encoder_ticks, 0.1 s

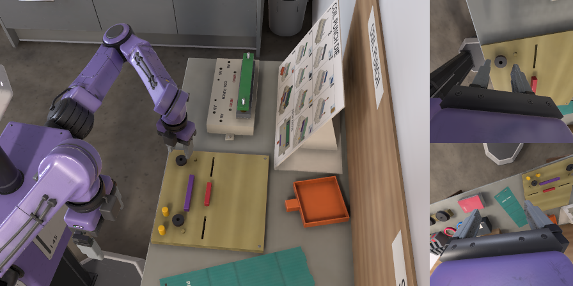R joints 159 29 71 89 96 138 -172, 346 -101 354, 0 1 -100, 1 100 1, 94. L joints 131 84 65 135 -34 -122 -10, 348 292 61, -1 1 -100, 97 -23 -1, 45. Torso joints 726. Base. Camera 677 -423 1148, -18 56 -81, 97 23 -6
3852,2379,2854,3064,3146,3617,90,94,3535,3003,2790,3589,1664,658,1939,45,726,0,0,2048

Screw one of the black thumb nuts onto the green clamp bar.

3852,2380,2854,3064,3146,3617,90,94,3522,3006,2783,3602,1635,689,1928,45,726,0,0,2048
